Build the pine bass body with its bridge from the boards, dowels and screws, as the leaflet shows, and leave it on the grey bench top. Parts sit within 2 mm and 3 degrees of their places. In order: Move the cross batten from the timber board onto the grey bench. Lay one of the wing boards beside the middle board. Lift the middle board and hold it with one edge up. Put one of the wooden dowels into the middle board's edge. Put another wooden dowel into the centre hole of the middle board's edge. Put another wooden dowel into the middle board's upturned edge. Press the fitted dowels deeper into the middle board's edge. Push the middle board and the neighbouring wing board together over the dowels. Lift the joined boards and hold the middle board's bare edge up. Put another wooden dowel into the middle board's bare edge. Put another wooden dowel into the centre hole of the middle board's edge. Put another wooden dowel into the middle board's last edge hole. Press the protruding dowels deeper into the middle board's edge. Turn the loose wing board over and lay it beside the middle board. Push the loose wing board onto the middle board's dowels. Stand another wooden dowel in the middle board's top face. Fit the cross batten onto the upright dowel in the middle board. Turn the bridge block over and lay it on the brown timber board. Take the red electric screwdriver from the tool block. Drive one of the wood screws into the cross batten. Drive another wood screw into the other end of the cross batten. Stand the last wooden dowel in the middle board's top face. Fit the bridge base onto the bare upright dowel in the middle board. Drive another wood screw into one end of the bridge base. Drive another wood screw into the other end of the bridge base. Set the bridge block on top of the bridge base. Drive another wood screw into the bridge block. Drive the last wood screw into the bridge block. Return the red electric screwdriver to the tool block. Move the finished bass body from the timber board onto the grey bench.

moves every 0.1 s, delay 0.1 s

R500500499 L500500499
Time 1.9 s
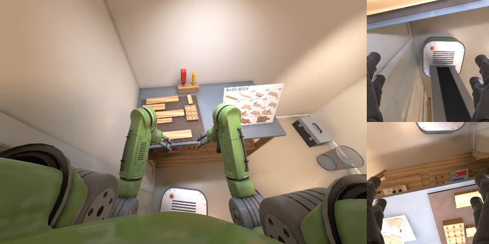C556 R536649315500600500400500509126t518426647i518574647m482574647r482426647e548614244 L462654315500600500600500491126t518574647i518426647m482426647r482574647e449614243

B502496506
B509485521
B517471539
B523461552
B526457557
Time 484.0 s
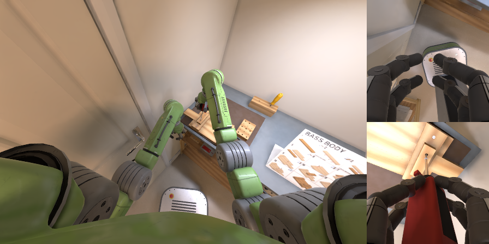C556 R528642373501597526401497515010t520490643i518516645m482525646r482479645e541603284 L486668337500600500594500467014t518515647i518485647m482485647r482515647e457608266

R500505499
R500504498
R500502498
R500502498
R500501498
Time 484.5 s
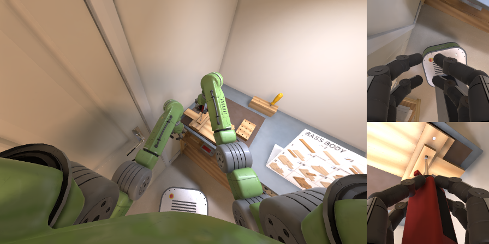C556 R528645373501597526401497515010t520490643i518516645m482525646r482479645e541605283 L486668337500600500594500467014t518515647i518485647m482485647r482515647e457608265

R500501498
R500501498
R500501498499500500500i501460473m501457477r501543475
Ri501460473m501457477r501543475
Ri501460473m501457477r501543475
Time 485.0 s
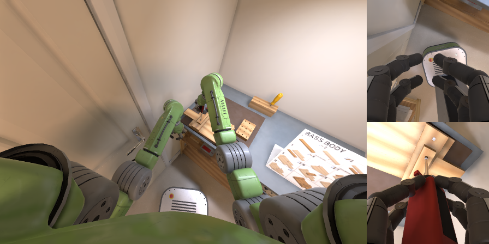C556 R528646373501597526401497515010t520490643i518516645m482525646r482479645e541605283 L486668337500600500594500467014t518515647i518485647m482485647r482515647e457608266

Ri501460473m501457477r501543475
Ri501460473m501457477r501543475
Rt497522487i501460473m501457477r501543475
R501504498i501460473m501457477r501543475
R501507497i501460473m501457477r501543475
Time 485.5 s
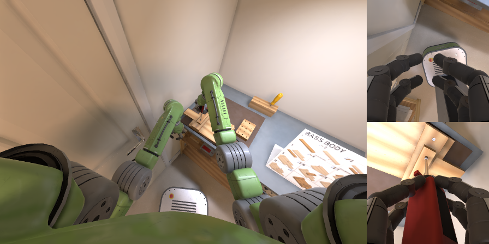C556 R528646373501597526401497515010t520490643i518516645m482525646r482479645e541605284 L486668337500600500594500467014t518515647i518485647m482485647r482515647e457608266

R501510496498501499500t498523486i501459473m501457477r501543475
R501512496i501459473m501456477r501543475
R501514496497500500500i501459473m501456477r501543475
R502515496i500460474
R502516496496500499500
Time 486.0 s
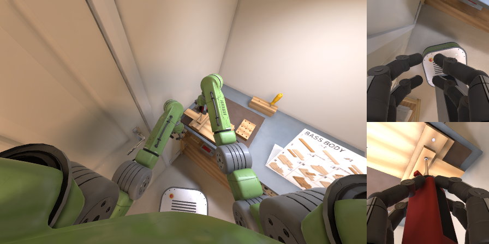C556 R529646373500596527401496515010t520490643i518516645m482525646r482479645e541606284 L486668338500600500594500467014t518515647i518485647m482485647r482515647e458608267

R502516495
R502517495
R502517495
hold
R502517495
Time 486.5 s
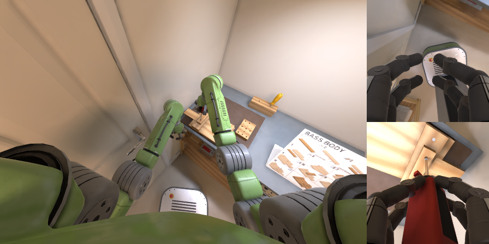C556 R529647373501596527401497515010t520490643i518516645m482526645r482479645e542607283 L486668338500600500594500467014t518515647i518485647m482485647r482515647e458608267

R502517495
R502518495
hold
hold
R502517495
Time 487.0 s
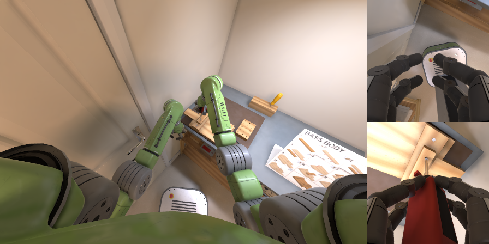C556 R528647373501596528401496515010t520490643i518516645m482526645r482479645e542607283 L486668338500600500594500467014t518515647i518485647m482485647r482515647e458608267

R502518495
hold
hold
hold
R502518495
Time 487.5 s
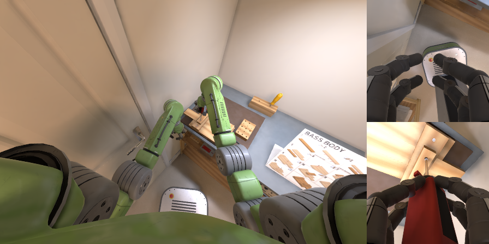C556 R528648373501596528401497515010t520490643i518516645m482526645r482479645e542607283 L486668338500600500594500467014t518515647i518485647m482485647r482515647e458608267

hold
hold
hold
R502518495
hold
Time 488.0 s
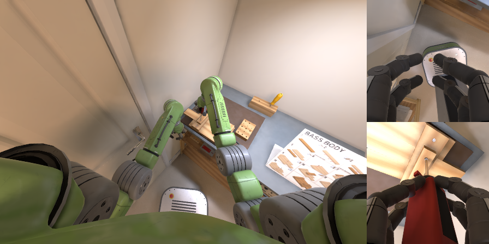C556 R528648373501596528401497514010t520490643i518516645m482526645r482479645e542607283 L486668338500600500594500467014t518515647i518485647m482485647r482515647e458608267

hold
hold
R502518495
hold
hold
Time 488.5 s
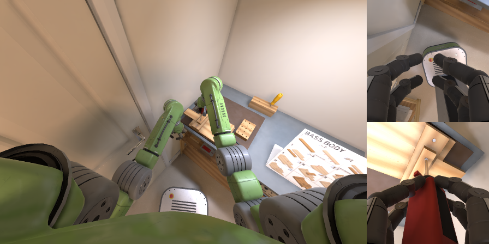C556 R528649373501596528401497514010t520490643i518516645m482526645r482479645e542608283 L486668338500600500594500467014t518515647i518485647m482485647r482515647e458608267

R502518495
hold
R502518495
hold
R502518495
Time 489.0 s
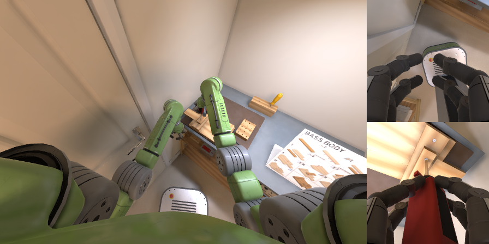C556 R528649373501596528401497514010t520490643i518516645m482526645r482479645e542608283 L486668338500600500594500467014t518515647i518485647m482485647r482515647e458608267

hold
R502518495
hold
hold
R502519496
hold
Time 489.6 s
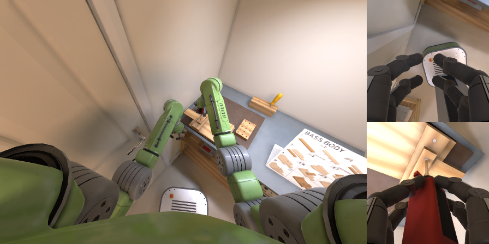C556 R528649373501596528401497513010t519490643i518516645m482526645r482479645e542608283 L486668338500600500594500467014t518515647i518485647m482485647r482515647e458608267

hold
R503519495494503500500
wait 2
R502519495
R502518496
R502514497
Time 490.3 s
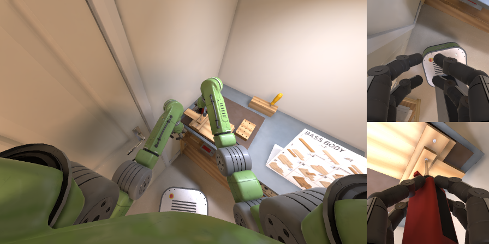C556 R529649373500596528401496513010t519490643i518516645m482526645r482479645e542608283 L486668338500600500594500467014t518515647i518485647m482485647r482515647e458608267

R502509499496503500500
R501504500497503500500
R501498500498503500500
R501492500
R501486499
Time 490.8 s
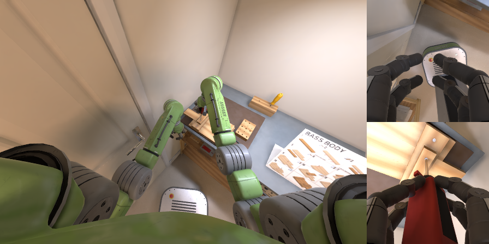C556 R528649373500596526401496514010t520490643i518516645m482525646r482479645e541607282 L486668337500600500594500467014t518515647i518485647m482485647r482515647e457608266

R500479498
R499479498
R500485499
R500494499
hold
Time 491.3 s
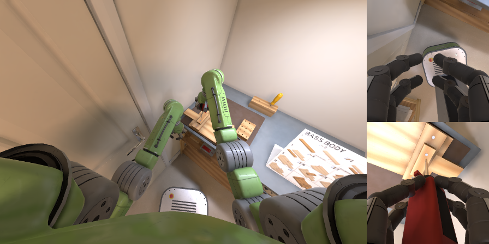C556 R529641373501597526401497516010t520490643i518516645m482525646r482479645e541603284 L486668337500600500594500467014t518515647i518485647m482485647r482515647e457608266

hold
hold
hold
R500498498 B503497503
B510489512
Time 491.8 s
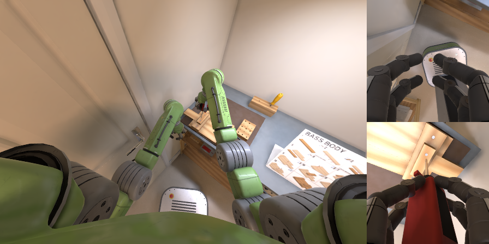C556 R528641373501597525401497516010t520490643i518516645m482525646r482479645e541603284 L486668337500600500594500467014t518515647i518485647m482485647r482515647e457608265

B521478523
B531468534
B538462540
B539460542
B536463538
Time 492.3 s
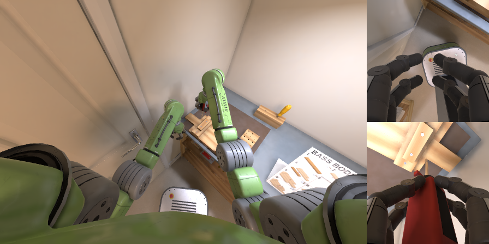C556 R529641374501597526401497516010t520490643i518516645m482525646r482479645e540603282 L487668338500600500594501467014t518515647i518485647m482485647r482515647e456608266

B529470532
B519480522
B508492510
hold
hold
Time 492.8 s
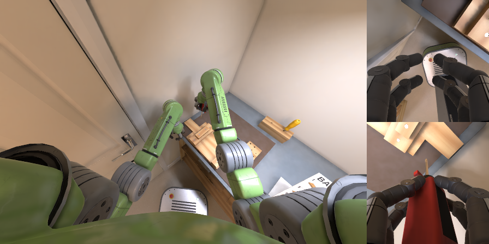C556 R527641372501597525401497516010t520490643i518516645m482525646r482479645e539603282 L485668336499600500594501467014t518515647i518485647m482485647r482515647e455607263

hold
hold
hold
hold
hold
